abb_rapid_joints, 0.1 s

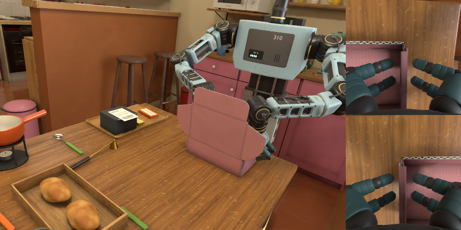R joints 54 25 -72 82 72 -98 -32, 423 -105 38, -31 -1 -95, 8 100 -4, 27, tips 19 -22 109, 19 22 109, -19 21 109, -19 -21 109. L joints 57 24 -74 77 71 -98 -44, 443 121 38, -30 6 -95, 9 100 4, 26, tips 19 21 109, 19 -21 109, -19 -21 109, -19 21 109. Torso joints 691. Base. Camera 1305 266 521, -79 -47 -39, -55 83 10
T_ROB_R: MoveAbsJ [53.9,25.1,-72.0,81.9,71.8,-97.6,-31.8], vmax, fine, tool0;
T_ROB_R: g_MoveTo 27.2;
T_ROB_R: Set_thumb [18.6,-21.7,108.9];
T_ROB_R: Set_index [18.6,21.6,108.7];
T_ROB_R: Set_middle [-18.6,21.2,108.8];
T_ROB_R: Set_ring [-18.6,-21.2,108.7];
T_ROB_L: MoveAbsJ [56.9,23.8,-74.1,76.7,71.2,-98.3,-44.3], vmax, fine, tool0;
T_ROB_L: g_MoveTo 26.4;
T_ROB_L: Set_thumb [18.6,21.2,109.1];
T_ROB_L: Set_index [18.6,-21.4,109.0];
T_ROB_L: Set_middle [-18.6,-21.1,108.9];
T_ROB_L: Set_ring [-18.6,21.0,109.2];
Set_torso [691.2];
Set_base [0.0,0.0,0.0];

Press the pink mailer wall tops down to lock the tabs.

T_ROB_R: MoveAbsJ [55.5,28.7,-70.6,89.8,69.5,-96.9,-29.2], vmax, fine, tool0;
T_ROB_R: g_MoveTo 26.2;
T_ROB_R: Set_thumb [18.6,-21.1,108.8];
T_ROB_R: Set_index [18.6,21.5,108.5];
T_ROB_R: Set_middle [-18.6,20.7,108.9];
T_ROB_R: Set_ring [-18.6,-21.2,108.5];
T_ROB_L: MoveAbsJ [58.2,27.8,-72.1,84.9,69.6,-96.8,-41.6], vmax, fine, tool0;
T_ROB_L: g_MoveTo 25.5;
T_ROB_L: Set_thumb [18.6,20.8,109.1];
T_ROB_L: Set_index [18.6,-20.9,109.1];
T_ROB_L: Set_middle [-18.6,-20.6,109.0];
T_ROB_L: Set_ring [-18.6,21.3,108.5];
Set_base [0.1,0.0,0.0];
